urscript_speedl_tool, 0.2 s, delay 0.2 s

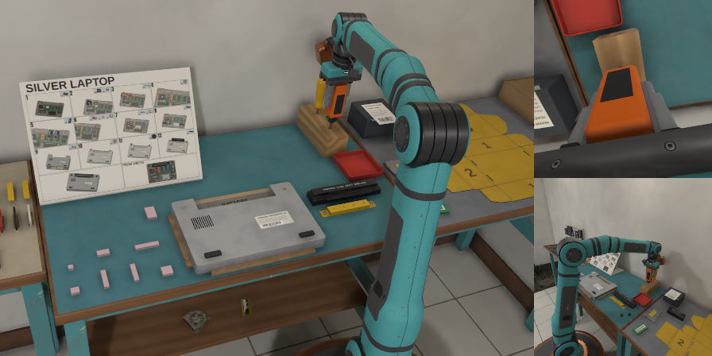R 288 831 1446, 0 100 1, -91 0 -42, 42. Camera 994, 7 62 79, 99 -11 0

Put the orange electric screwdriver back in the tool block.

speedl(in_tool([-0.001, 0.000, 0.003, -0.01, -0.01, 0.00]), a=5)
rq_move(126)
